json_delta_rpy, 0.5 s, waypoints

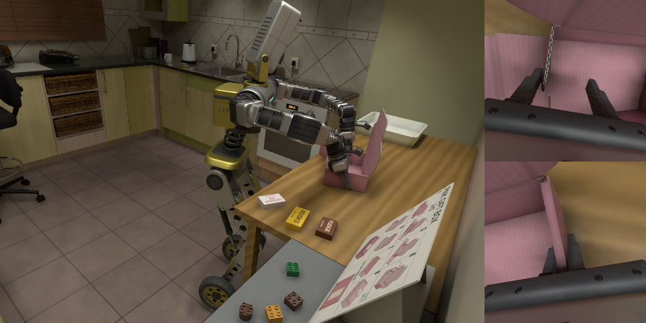R 488 -135 22, 49 -1 -87, -2 -100 0, 9. L 488 84 50, 26 -23 -94, -18 -97 18, 70. Base. Camera 352 -1273 611, -24 87 -44, 95 29 7

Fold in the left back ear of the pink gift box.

{"right": {"position": {"x": 1.1, "y": 0.3, "z": -0.8}, "rotation": {"roll": 0.0, "pitch": -0.6, "yaw": -0.3}, "grip": 0.00}, "left": {"position": {"x": 11.7, "y": -47.0, "z": -0.5}, "rotation": {"roll": 1.4, "pitch": 2.1, "yaw": 7.0}, "grip": 0.63}, "base": {"forward": -0.1, "left": 0.1, "turn_left": 0.0}}
